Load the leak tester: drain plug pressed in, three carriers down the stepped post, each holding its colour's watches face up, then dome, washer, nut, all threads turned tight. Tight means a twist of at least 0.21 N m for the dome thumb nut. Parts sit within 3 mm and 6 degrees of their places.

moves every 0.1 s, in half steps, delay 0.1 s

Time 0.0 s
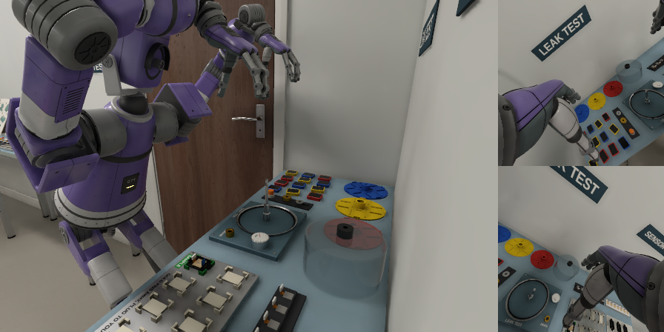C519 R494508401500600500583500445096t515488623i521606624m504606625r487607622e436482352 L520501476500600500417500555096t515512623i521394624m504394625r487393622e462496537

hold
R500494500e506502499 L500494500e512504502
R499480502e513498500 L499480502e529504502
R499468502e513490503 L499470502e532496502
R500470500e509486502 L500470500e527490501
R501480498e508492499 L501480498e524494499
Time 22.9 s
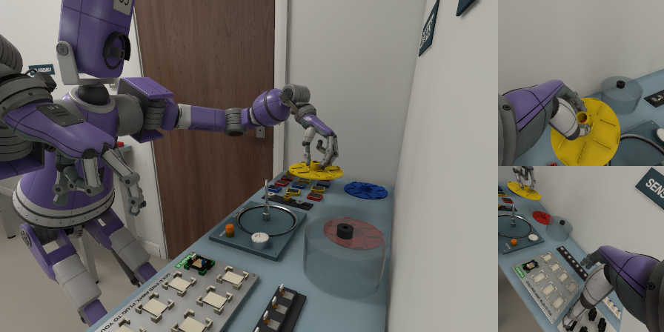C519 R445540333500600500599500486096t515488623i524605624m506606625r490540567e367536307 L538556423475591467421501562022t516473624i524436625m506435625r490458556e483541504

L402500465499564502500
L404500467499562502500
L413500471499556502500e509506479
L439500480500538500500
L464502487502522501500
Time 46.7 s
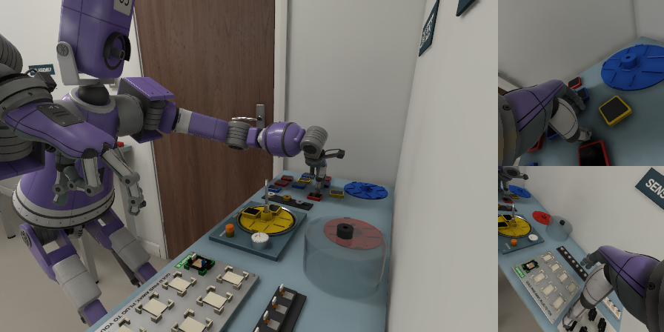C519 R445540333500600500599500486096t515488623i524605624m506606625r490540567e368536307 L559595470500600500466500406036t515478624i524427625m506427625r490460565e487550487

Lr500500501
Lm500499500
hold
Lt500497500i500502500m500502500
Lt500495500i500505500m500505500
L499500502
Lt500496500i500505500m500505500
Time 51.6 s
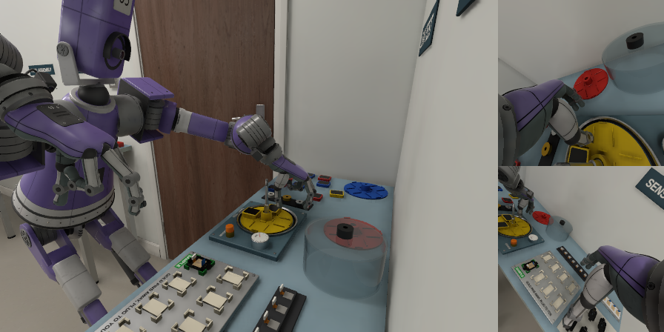C519 R445540333500600500599500486096t515488623i524605624m506606625r490540567e368536307 L527582417500600500401500487055t515488624i524418625m506418625r490460566e487550487

L496500537501482498500
L497500513500492500500
hold
hold
B501501500
B503505500
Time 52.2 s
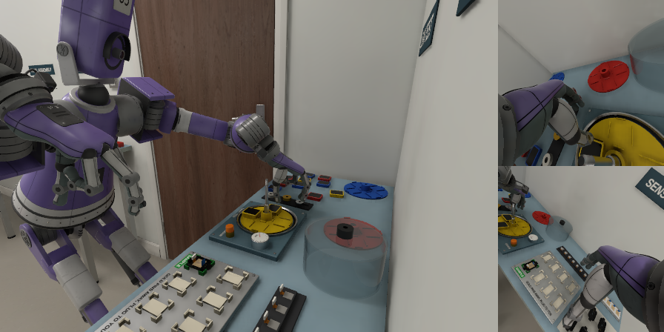C519 R445540333500600500599500486096t515488623i524605624m506606625r490540567e368536307 L526582422500600500402500479055t515488624i524418625m506418625r490460566e487550490

B506513500
B510521500
B513525500
B513525500
B510520501
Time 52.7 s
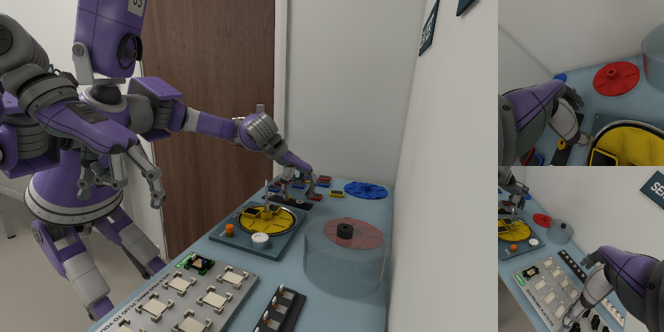C519 R454540340500600500599500486096t515488623i524605624m506606625r490540567e378536314 L535582429500600500402500479055t515488624i524418625m506418625r490460566e496550496

B505511501
hold
hold
hold
hold
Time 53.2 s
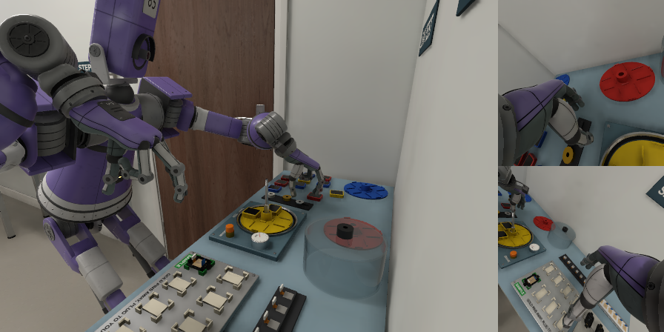C519 R457540342500600500599500486096t515488623i524605624m506606625r490540567e380536316 L538582431500600500402500479055t515488624i524418625m506418625r490460566e499550498

hold
hold
hold
L508500506500494500500
L519500515500484500500
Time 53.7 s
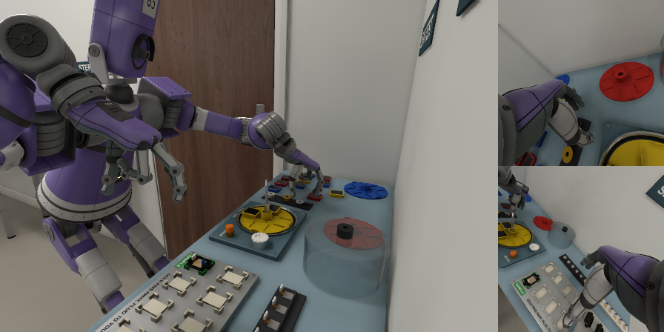C519 R457540342500600500599500486096t515488623i524605624m506606625r490540567e380536316 L539582432500600500403500477055t515488624i524418625m506418625r490460566e499550498

L536500532500466500500
L557500548500450500500
L567500556500440500500
L571500559500436500500
L571500559501436498500
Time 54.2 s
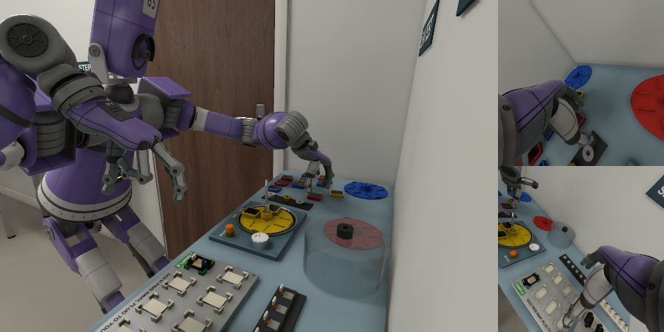C519 R457540342500600500599500486096t515488623i524605624m506606625r490540567e380536316 L554582445499600499424499435055t515488624i524418625m506418625r490460566e500550493

L572500560501436498500e514478460
L569506558501438498500
L561516552501444498500
L542522537501462498500
L525522520501480498500
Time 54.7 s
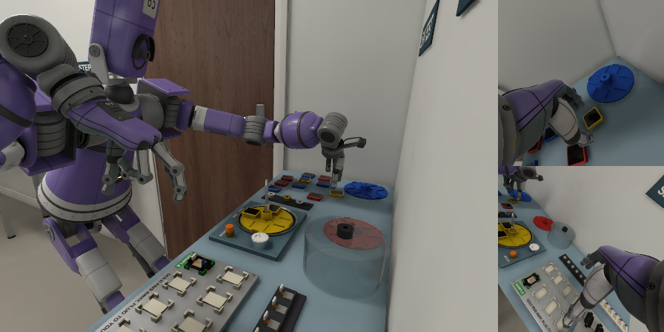C519 R457540342500600500599500486096t515488623i524605624m506606625r490540567e380536316 L571585459499600500467499406055t515488624i524418625m506418625r490460566e503545481

L511514509501490498500
hold
L500500500
hold
hold
L500516500498502499500t500497500i500503500m500503500
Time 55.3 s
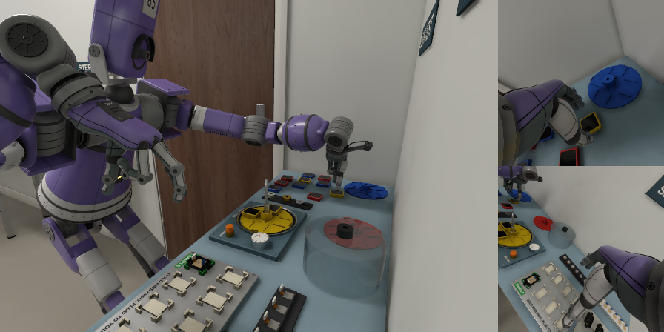C519 R457540342500600500599500486096t515488623i524605624m506606625r490540567e380536316 L572587460500600500471500404055t515488624i524418625m506418625r490460566e503545479

L500532500t500495500i500505500m500505500
L499538502t500495500i500505500m500505500
L498530499t500495500i500505500m500505500
L498518499t500496500i500505500m500505500
L500506500t500496500i500505500m500505500
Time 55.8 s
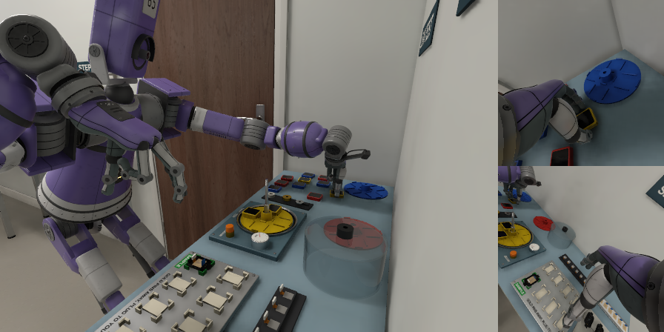C519 R457540342500600500599500486096t515488623i524605624m506606625r490540567e380536316 L572595460500600499471500404043t515482624i524425625m506425625r490460566e502548479

Lt500496500i500505500m500505500
Lt500496500i500505500m500505500
Lt499500500i501500500m501500500
Lt500494499i500502499m500501499
L500492500t501489498i499504499m500504498r500500497
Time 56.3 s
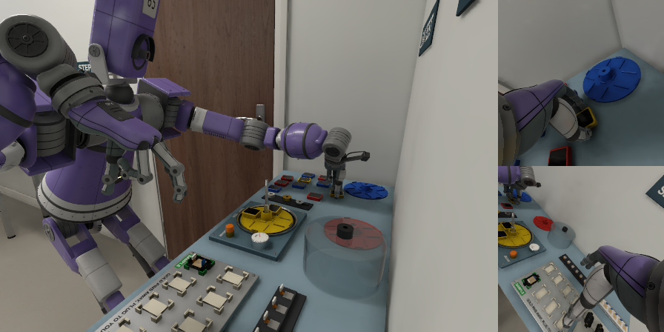C519 R457540342500600500599500486096t515488623i524605624m506606625r490540567e380536316 L572595460500600499471499404036t515480625i524429625m507429625r490460566e502549479

L497480498500504500500t501485497i499506499m499507498
L486456486500516500500i499506499r500500497
L468432472500528500500t501486497i499508498m500508498r500500497
L454418458501542498500r500500497e503472551
L443414447500554500500r500500497e506448556
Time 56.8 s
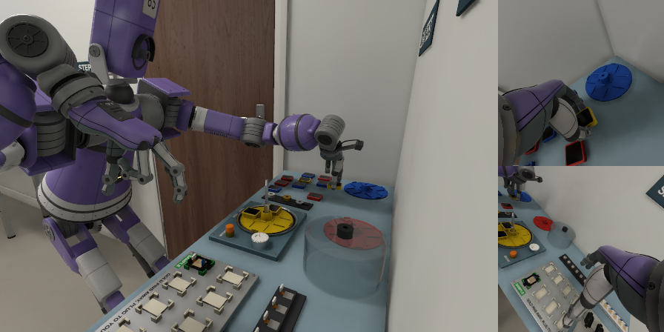C519 R457540342500600500599500486096t515488623i524605624m506606625r490540567e380536316 L566581454501600500452500412033t515478624i524430625m506430625r490460561e502545487

L433412444500560503500i499507499r500500497e506438551
L433416444500560503500e503444535
L434420442500562503500r500499498e502440527
L435432443500560503500e501438521
L434454442499562502500e498442522
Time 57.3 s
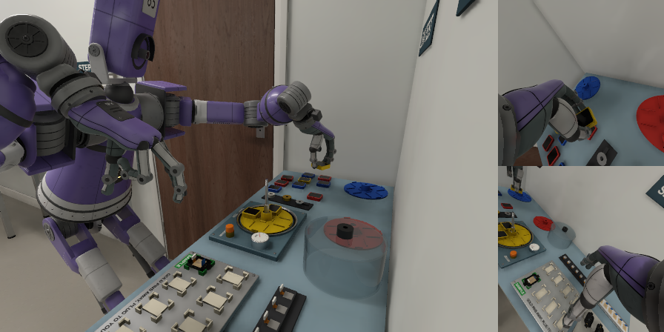C519 R457540342500600500599500486096t515488623i524605624m506606625r490540567e380536316 L548559439501600500412501453033t515478624i523430625m507430625r490459557e503529497

L434478442499562502500r499499499e496464517
L435494443499560502500e497488510
L437498442499560502500
L432500441499562502500r500499499
L434500442499562502500
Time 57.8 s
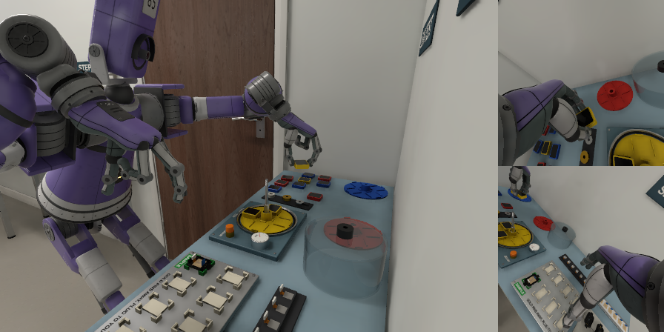C519 R457540342500600500599500486096t515488623i524605624m506606625r490540567e380536316 L530556423500600500400500510033t515478624i523430625m507430625r489458556e503525499

L438500446500556500500
L445500451500550500500
L462500464499536502500
L479500481499520502500e500494500
L492500494499508502500e500494497
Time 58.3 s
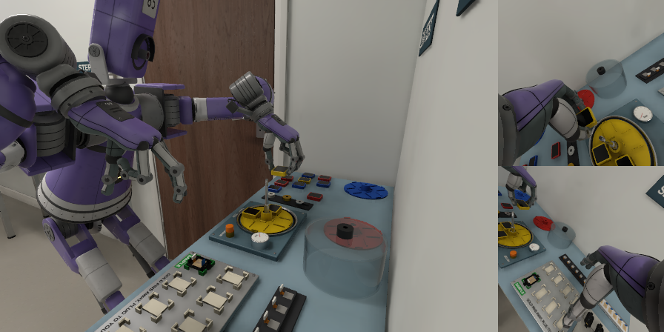C519 R457540342500600500599500486096t515488623i524605624m506606625r490540567e380536316 L517556412500600500412500547033t515478624i523430625m507430625r490457555e503526497

Le500500500
hold
L503498500500500500500
hold
L500500500
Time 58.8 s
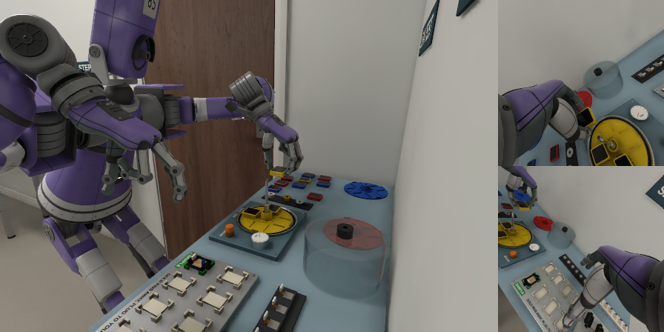C519 R457540342500600500599500486096t515488623i524605624m506606625r490540567e381536316 L517556412500600500412500548033t515478624i523430625m507430625r490457555e503526497

B500499500
B497495500
B492487500
B488479500
B486475500
B486475500
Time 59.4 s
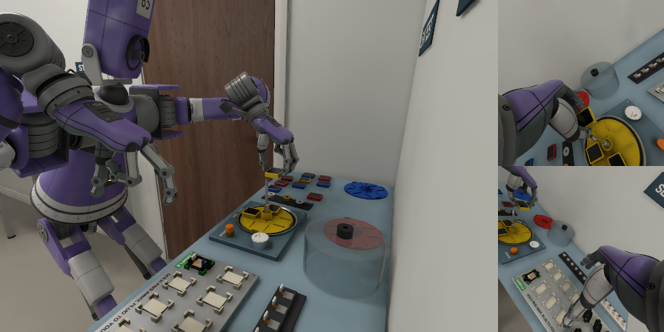C519 R451540338500600500599500486096t515488623i524605624m506606625r490540567e373536311 L511556408500600500412500548033t515478624i523430625m507430625r490457555e495526492

B488479500
B493487500
hold
hold
hold
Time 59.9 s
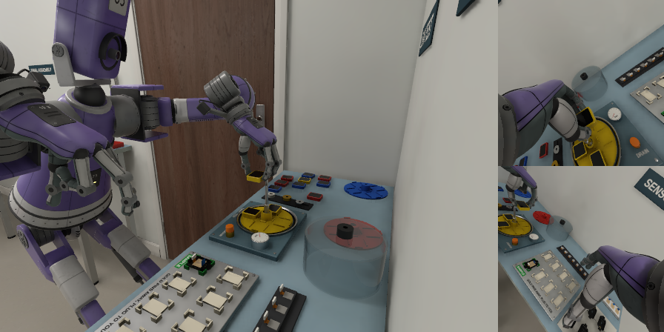C519 R443540333500600500599500486096t515488623i524605624m506606625r490540567e367536307 L503556403500600500412500548033t515478624i523430625m507430625r490457555e489526489

hold
hold
hold
hold
L500508500
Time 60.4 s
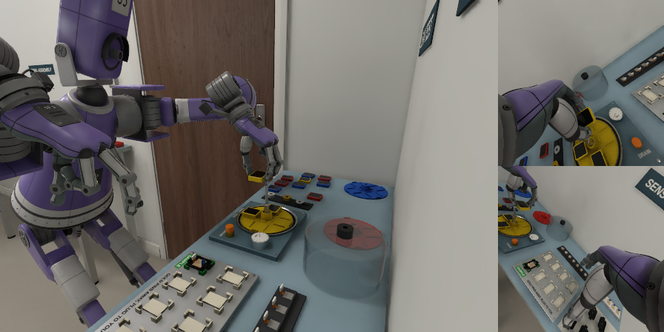C519 R444540333500600500599500486096t515488623i524605624m506606625r490540567e367536307 L504556403500600500412500548033t515478624i523430625m507430625r490457555e490526489

L500520500
L500544500
L500566500
L499580504500498500500
L499584507
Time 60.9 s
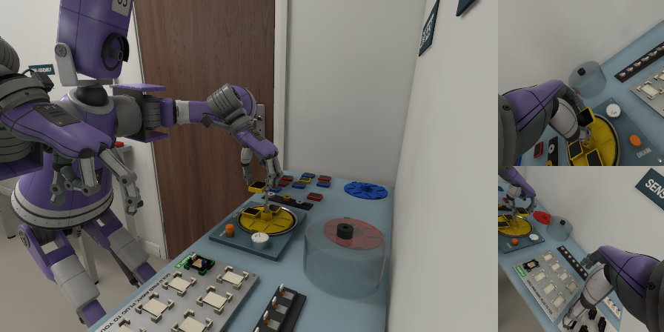C519 R444540333500600500599500486096t515488623i524605624m506606625r490540567e367536307 L504568403500600500412500548033t515478624i523430625m507430625r490457555e489533490

L499584504e494532508
L500572500
L500552500
L500528500
hold
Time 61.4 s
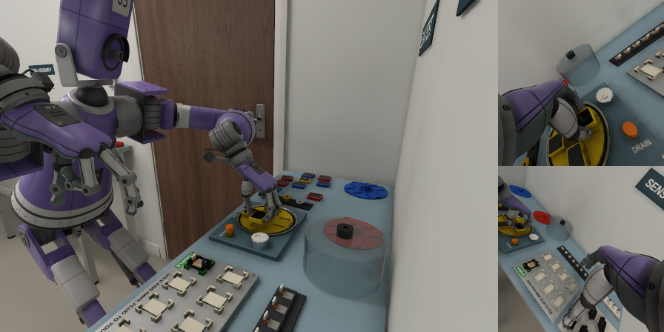C519 R444540333500600500599500486096t515488623i524605624m506606625r490540567e367536307 L504586404500600500412500548033t515478624i523430625m507430625r490457555e488540492

L500502500
hold
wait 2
L499504502501500498500t502486497i500507498m499507498
L499510502501502498500
L500514500
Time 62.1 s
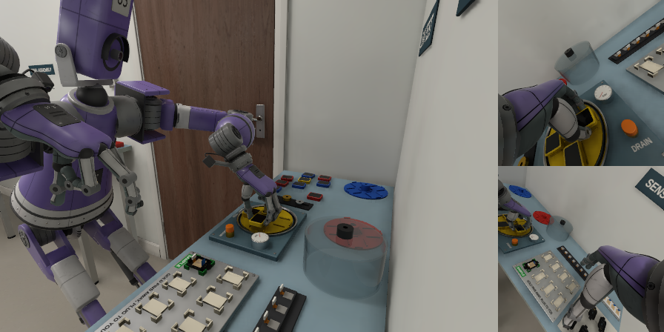C519 R444540333500600500599500486096t515488623i524605624m506606625r490540567e367536307 L503588404500600500412500548033t516478624i524430625m506430625r490457555e487540492

L500512500
L500508500500498500500
L501504498500496500500
hold
L500502500
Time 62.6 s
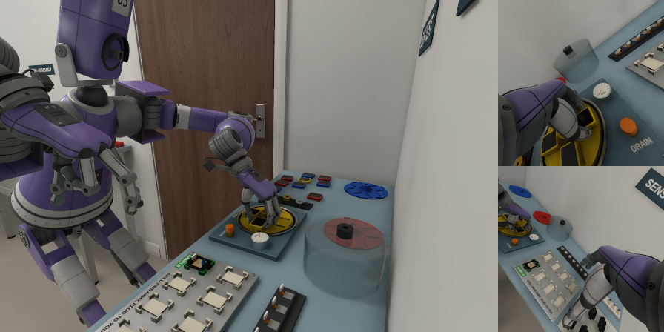C519 R444540333500600500599500486096t515488623i524605624m506606625r490540567e367536307 L504590404500600500412500547033t516478624i524430625m506430625r490457555e487541491

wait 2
L500500500t500493499i500503500m500503500
L500498500t499500500i500500501m500501500
Lt500501500i500499500m500499500
L500498500t500501500i500499500m500498500
L500490500t500501500i500498500m500498500
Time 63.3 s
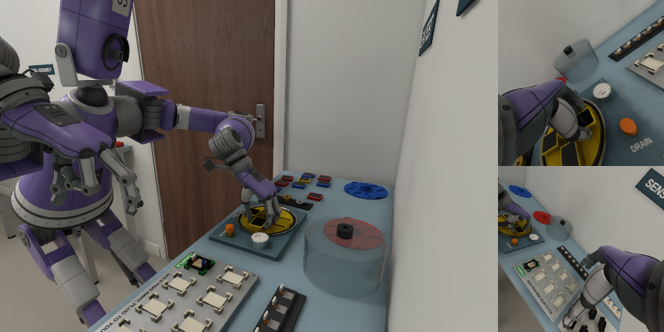C519 R444540333500600500599500486096t515488623i524605624m506606625r490540567e367536307 L504590404500600500412500547036t516480625i524429626m506429625r490457555e487541491

L500478500t500502500i500497500m500497500
L500452500t500505500i500495500m500494500r500501504
L502430501t500504500i500495500r500501505e506464499
L508428512502494501500t499502500r500501506e505460504
L516440528502484501500r500501505e500468516
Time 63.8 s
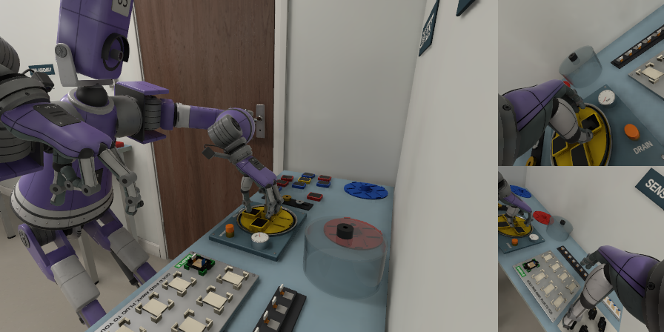C519 R444540333500600500599500486096t515488623i524605624m506606625r490540567e367536307 L504577404501600500411500546047t516485625i524423626m506422625r490458560e488535492

L531464561500468500500r500501505e491480534
L548486590500452500500e483490553
L557496605500444500500e479494555
L559500609500442500500e476492555
L558500610500442500500r500500501
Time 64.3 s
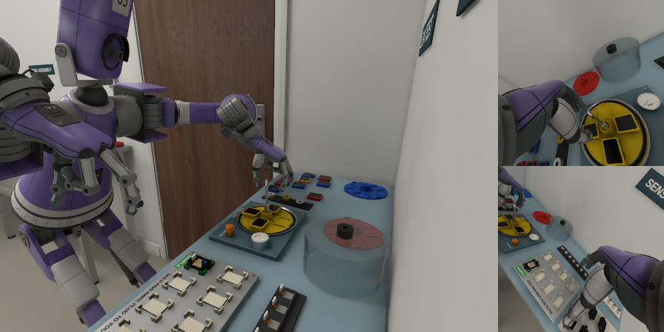C519 R444540334500600500599500486096t515488623i524605624m506606625r490540567e367536307 L515571425500600500400500509048t515485625i524422626m506422625r490459565e484531504

L558500610502442501500
L558502607502442501500
L561502610501440498500
L561500610501440498500
L558504607500442500500e489492517
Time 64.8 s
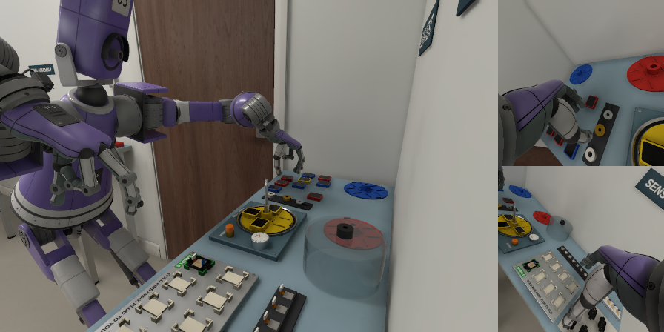C519 R444540333500600500599500486096t515488623i524605624m506606625r490540567e367536307 L531571456500600500411499454048t515485625i524422626m506422625r490459566e478531514

L559520611500442500500
L559538609501442498500
L556560603503444500500
L550570594503450500500
L536554564501466498500
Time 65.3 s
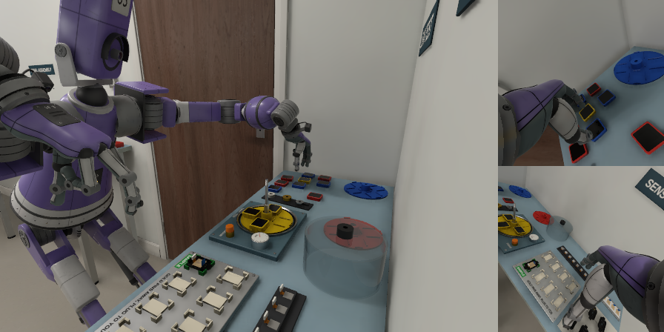C519 R444540333500600500599500486096t515488623i524605624m506606625r490540567e367536307 L547581486499600499448499414048t515485625i524422626m506422625r490459566e478533514

L520534536501480498500
L508514512
hold
hold
hold
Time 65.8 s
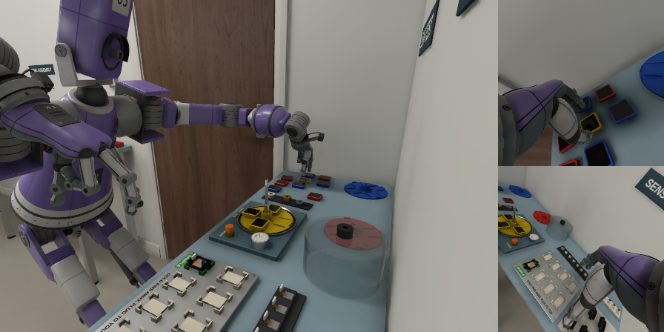C519 R444540333500600500599500486096t515488623i524605624m506606625r490540567e367536307 L551587493499600500460500408048t515485625i524422626m506422625r490459566e478535513

hold
L498510499t500498500i499502500m500501500
L498518499500500497500t500493499i499504499m500503499r500500499
L500522500t500498500i500501500m500501500r501500500
L500524500t500494499i500503499m500503499r500500499
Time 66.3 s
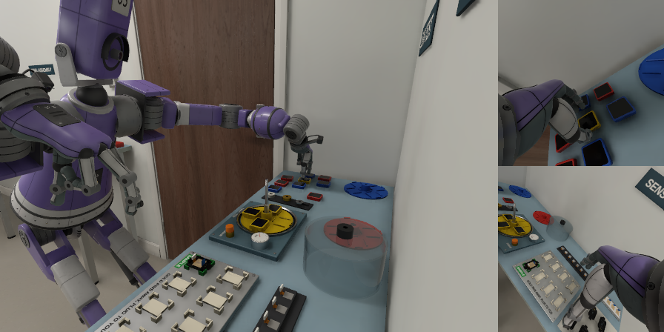C519 R444540333500600500599500486096t515488623i524605624m506606625r490540567e367536307 L551590493501600500460500408041t515480624i523425625m506424625r490459566e478536513

L500524500t500501500i501500500m500501500r500501500e502500497
L500518500
L500512500i500499501r500500501
L500508500
hold
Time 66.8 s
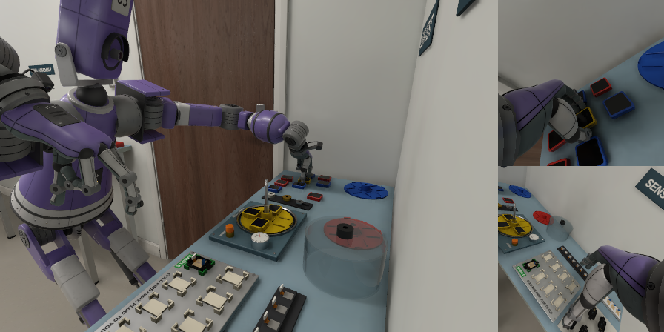C519 R444540333500600500599500486096t515488623i524605624m506606625r490540567e367536307 L551595493501600500460500408041t515481624i524425626m506425625r490460566e478537512

hold
hold
L498500499500500503500t500498500i500504499m500502500
L497500500t500495500i500506499m500504500
L500500500
Lt500501500i500499500m500504500
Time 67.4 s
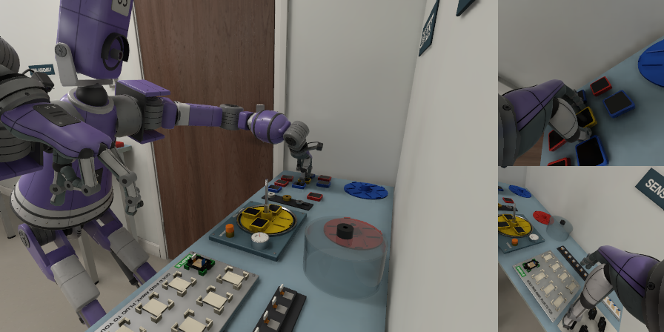C519 R444540333500600500599500486096t515488623i524605624m506606625r490540567e367536307 L550595493499600500460500408036t515479624i524429625m506428625r490460566e478537512

L501500498t500499500i499500500m501500500
Lt501492499i499503500m500502500r500500498
L500500500500498500500t501486497i499506499m500504498r500500497
Lt501486497i500507499m500506498r500500497
L501490498500502500500t501486497i500508498m500507498r500500497
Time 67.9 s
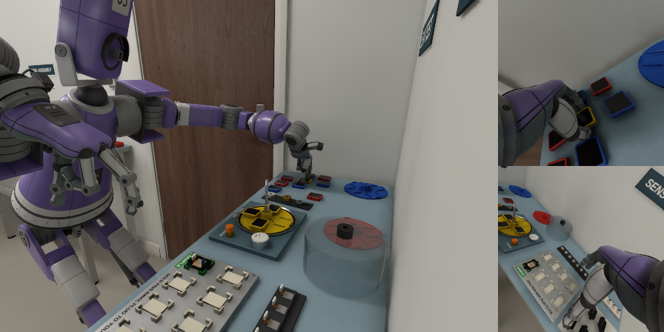C519 R444540333500600500599500486096t515488623i524605624m506606625r490540567e367536307 L551595493499600500461500408034t515477624i523429625m506428625r490460564e479537512

L499476494500508500500r500500497
L492454481500522500500r500500497
L485442465500538500500i499507499r500500497
L482454452500552500500
L478474444500562500500r500499497
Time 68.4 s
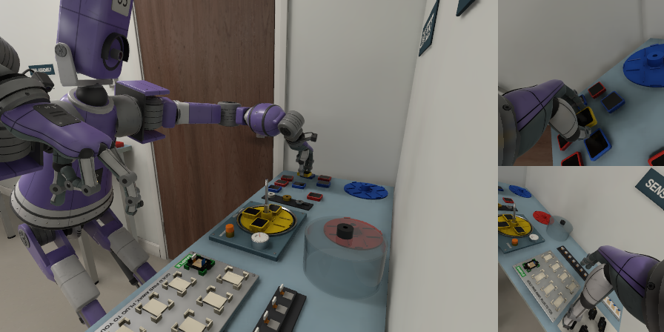C519 R444540333500600500599500486096t515488623i524605624m506606625r490540567e367536307 L548584485500600500437500423033t515477624i524429625m506429625r490460559e476533517

L478490441500564500500
L479498443499564502500
L479500440499566502500r500499499
L478500441500566500500
L477500443498564499500e488488516
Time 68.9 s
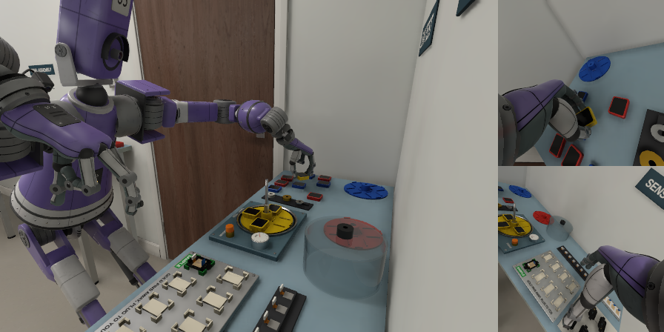C519 R444540333500600500599500486096t515488623i524605624m506606625r490540567e367536307 L542583469500600501403500474033t515477624i524429625m506429625r490458557e471532522

L478500441497564500500
L478500441499564502500
L478500444499564502500
L478500441500566500500
L478500441500566500500
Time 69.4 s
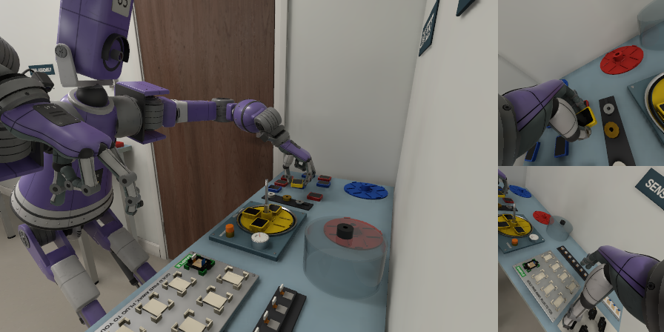C519 R444540333500600500599500486096t515488623i524605624m506606625r490540567e367536307 L536582453500600501406500535033t515477624i524429625m506429625r490458556e470531524

L476500440499566502500
L479500443499564502500
L479502443500564500500
L478502441500564500500
L478500441500566500500
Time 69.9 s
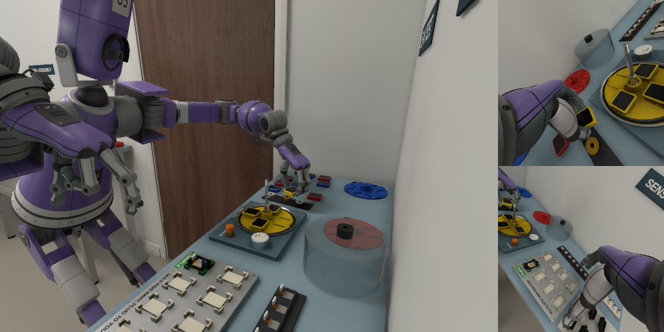C519 R444540333500600500599500486096t515488623i524605624m506606625r490540567e367536307 L530583437500600501444499583033t515477624i524429625m506429625r490458556e475533518

L478498441500566500500e529504457
L478500441500566500500
L478500441500566500500
L478502441500566500500
L478502441498566499500
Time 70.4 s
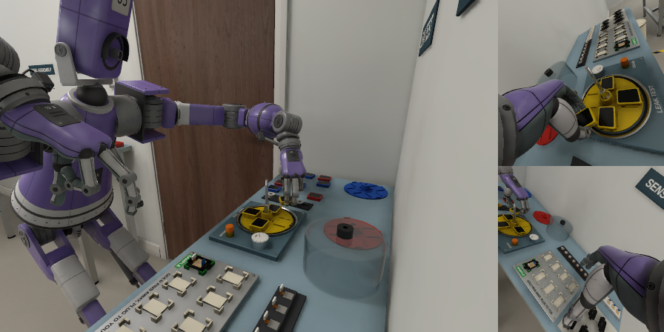C519 R444540333500600500599500486096t515488623i524605624m506606625r490540567e367536307 L523583420500600501504499600033t515477624i524429625m506429625r490458556e484536503

L478504444500562500500
L482510449500556500500e524506425
L487518464500540500500
L492522481500522500500
L496514492500510500500
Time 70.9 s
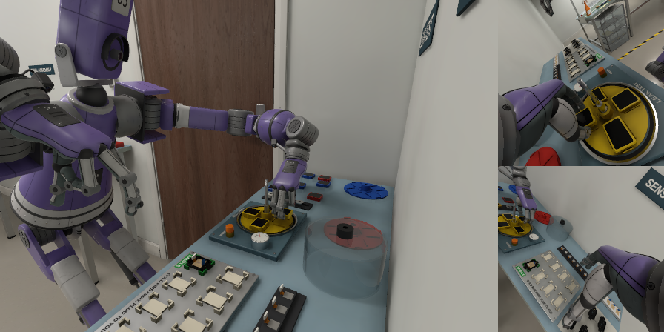C519 R444540333500600500599500486096t515488623i524605624m506606625r490540567e367536307 L519586409500600500546500589033t515477624i524429625m506429625r490458556e489539486

hold
hold
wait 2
L502506501498496499500
L502510501498494499500
L500512500
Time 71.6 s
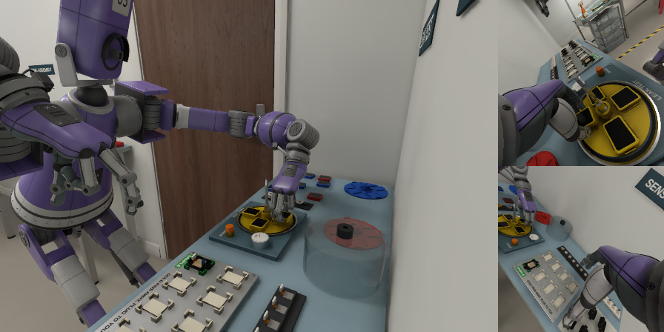C519 R444540333500600500599500486096t515488623i524605624m506606625r490540567e367536307 L519588408500600500546500589033t515477624i524429625m506429625r490458556e489540487

L500512500
L500510500
L500504500501498498500
L500502500
hold
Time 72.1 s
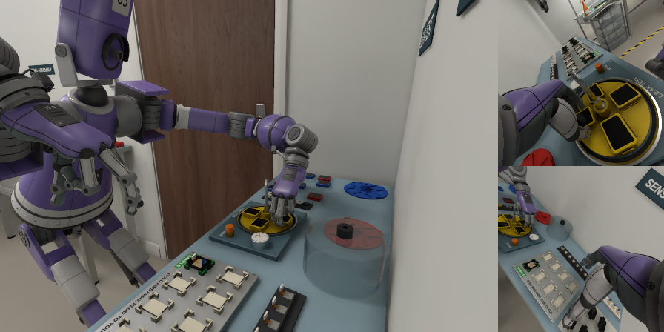C519 R444540333500600500599500486096t515488623i524605624m506606625r490540567e367536307 L519590408501600500544500590033t515477624i524429625m506429625r490458556e489541487

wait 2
L500498500t501493499i500504499m500503499
Lt499500500i500501500m500501500
Lt500501500i500499500m500499500
L500496500t500501500i500498500m500498500
L500488500t500501500i500497500m500497500
